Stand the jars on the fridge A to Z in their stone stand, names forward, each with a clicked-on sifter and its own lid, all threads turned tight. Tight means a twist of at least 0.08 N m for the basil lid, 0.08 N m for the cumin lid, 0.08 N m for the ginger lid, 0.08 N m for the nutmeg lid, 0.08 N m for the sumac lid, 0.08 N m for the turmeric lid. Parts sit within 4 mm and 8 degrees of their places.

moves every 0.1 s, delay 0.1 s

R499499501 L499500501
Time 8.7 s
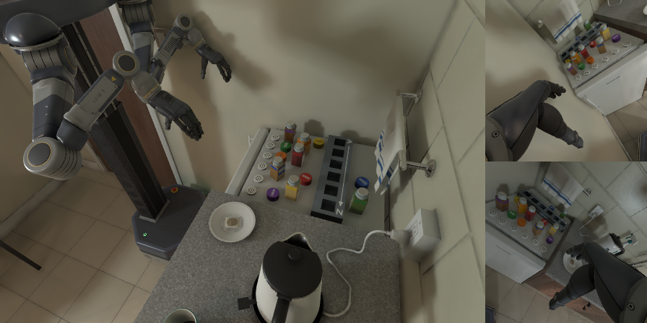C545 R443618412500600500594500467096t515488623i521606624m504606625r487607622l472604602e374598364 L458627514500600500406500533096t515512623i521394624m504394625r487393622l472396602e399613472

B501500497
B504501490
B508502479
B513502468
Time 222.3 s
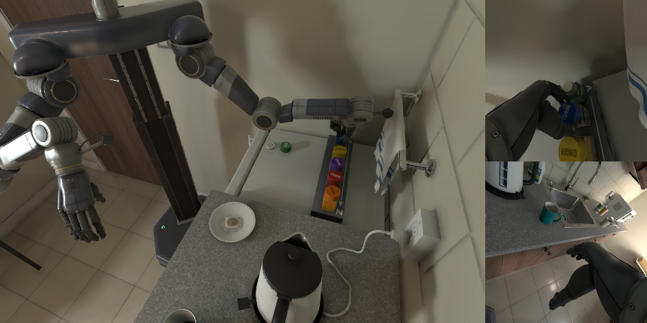C545 R395633344500600500533500406096t515488623i521606624m504606625r487607622l472604602e314614368 L585662445500600500490500401043t515486624i523428626m506427625r490460566l479461559e509628442

L498500500500553500500t500491499i500503499m500503499
L498500500500553500500t501483498i499506498m500508498r500500497l501500497
L498500500500552500500t501480497i499509498m500509498
L499500501500552500500m500509497r500500497e480512523
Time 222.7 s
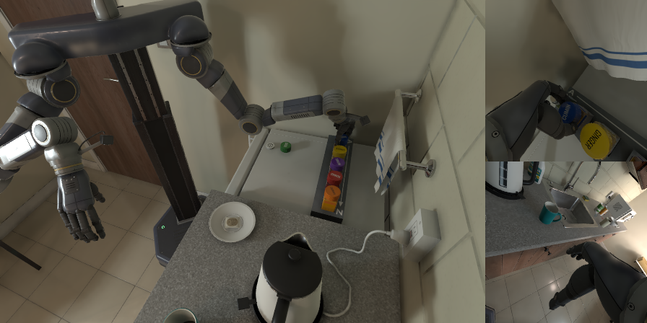C545 R395633344500600500533500406096t515488623i521606624m504606625r487607622l472604602e314614368 L585663445499600500424499436041t515484624i524429625m506428625r490460565l479461559e496641453

L499500501499552500500t500481497i499511498m499510497r500500497l501500498
L499500501499552500500l501499498
L499500502499552500500r500500497l500500498
L499500502499553500500r500500497l500500498
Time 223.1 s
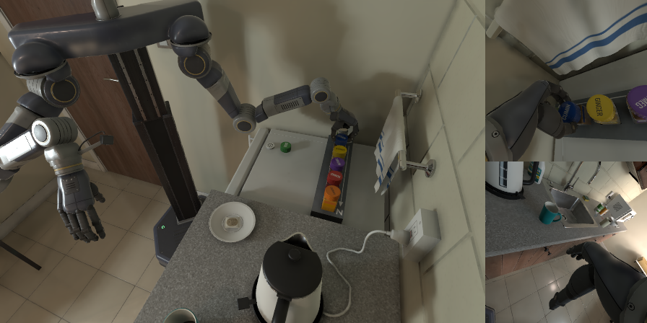C545 R395633344500600500533500406096t515488623i521606624m504606625r487607622l472604602e314614368 L585663444499600500400499508040t515484624i524429625m506429625r490460561l479461555e490644461

L499500502499553500500t500484497i499508498m500507498l500500498
L499500502499554500500t500494499i500503499m500503499r500500501l501500500
L499500503499552500500t500501500i500499500m500499500l501500501
L499499503499535500500t500502500i500498500m500498500
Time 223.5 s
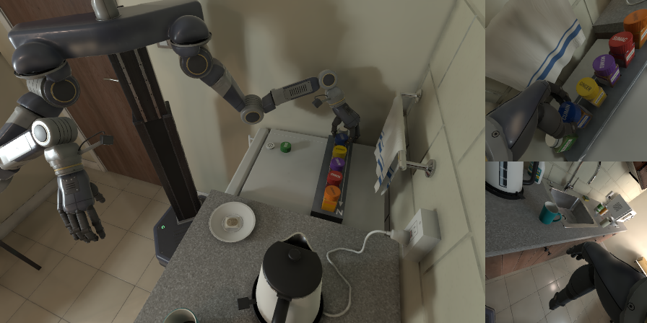C545 R395633344500600500533500406096t515488623i521606624m504606625r487607622l472604602e314614368 L584663444500600500436500577040t515484624i524429625m506428625r491461559l479461553e499638469

Lt500503500i500497500m500497500l500500501e511488507
L499499501500502501500t500504500i500497500m500496500
Li500493500m500494500r500500502l500500502
Lt499500500i500493500
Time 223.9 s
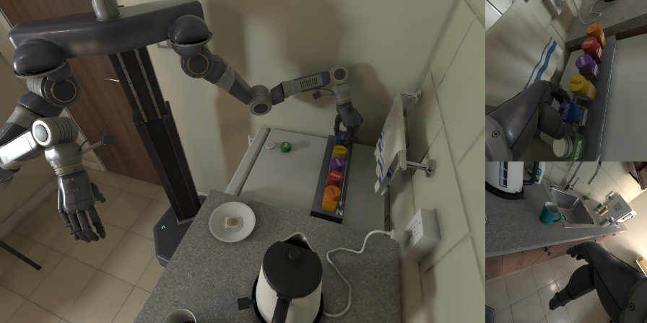C545 R395633344500600500533500406096t515488623i521606624m504606625r487607622l472604602e314614368 L585663445500600500462500593048t515487624i524425625m506424625r491460560l479461555e505632472

L499499501500497500500t500498500i500496500r500500502l500501502
L499499501500479500500r500500502l500500502
L499499500500459500500t500499500i500501500r500500502l500500502
L498498500500449500500l500500502
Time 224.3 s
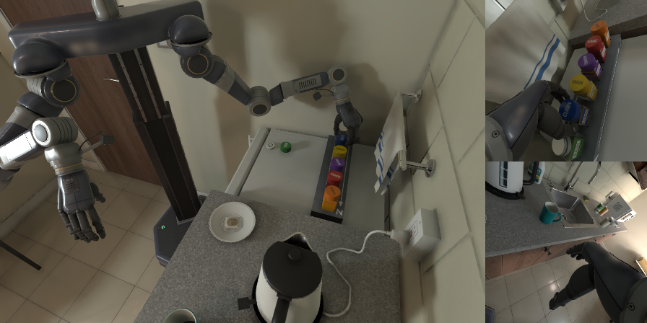C545 R395633344500600500533500406096t515488623i521606624m504606625r487607622l472604602e314614368 L585663445500600500451500587053t515487624i524419625m506420625r491461563l479461557e502634471

L498498500500447500500r499500502l500500502
L499499500500447500500
L499499500500448500500r500499501
L500499500500448500500r500499501
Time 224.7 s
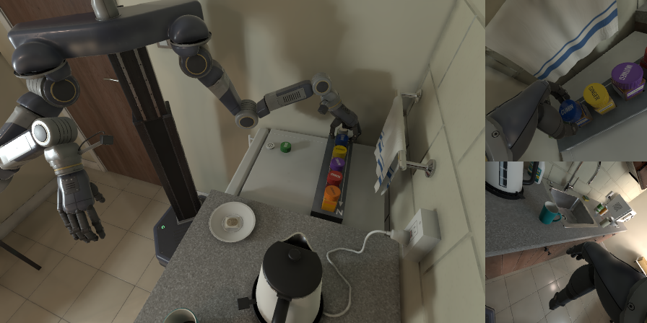C545 R395633344500600500533500406096t515488623i521606624m504606625r487607622l472604602e314614368 L584663445499600500404499527052t515487624i524420625m506420625r490461565l478461559e491644464

L500499501501448500500e508497483
L500500501501447500500
L500499501501447500500
L499499500501447501500
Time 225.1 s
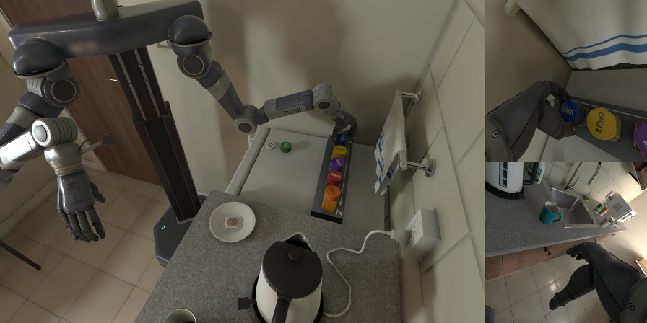C545 R395633344500600500533500406096t515488623i521606624m504606625r487607622l472604602e314614368 L585663445500600499412499452052t515487624i524420625m506420625r490460566l478461560e493643456

L499499500500448501500t500496500i500504500m500504500
L499499500500448500500t500495500i500505500m500505500
L499499500501451500500t500495500i500505500m500505500
L499498500501468501500t500501500i500505500m500505500
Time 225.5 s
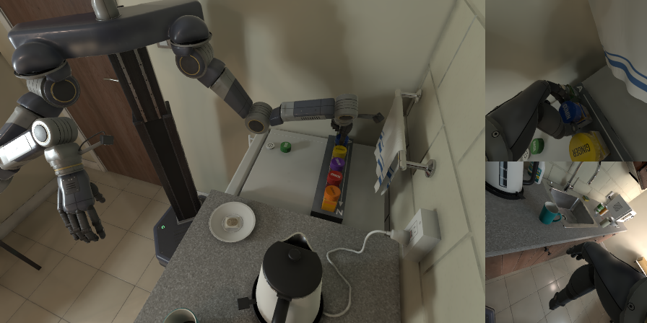C545 R395633344500600500533500406096t515488623i521606624m504606625r487607622l472604602e314614368 L585663445500600499472499404046t515485625i524423625m506423625r490460566l478461560e505633445

L499498501500490500500i500505500m500505500
L499499502499518500500t500497500i499501500m500501500e489516512
L498500501499541500500t501487498i499502499m500502499r500500498l501500498
L498500500500551500500t501480496i499505499m500505498r500500497
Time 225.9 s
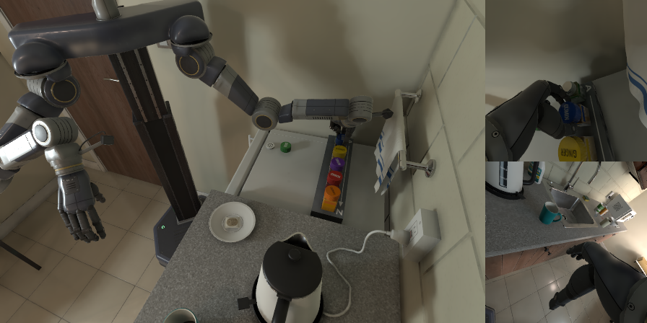C545 R395633344500600500533500406096t515488623i521606624m504606625r487607622l472604602e314614368 L585663445500600500489500401043t515485625i524427625m506427625r490460566l478461560e509629442

L498500500500552500500t501480496i499508498m500508497r500500497l501500497
L499500501500552499500i499510498m500510497r500500497
L499500501500553499500i499511498r500500497l501500497e474517525
L499500501500553500500r500500497
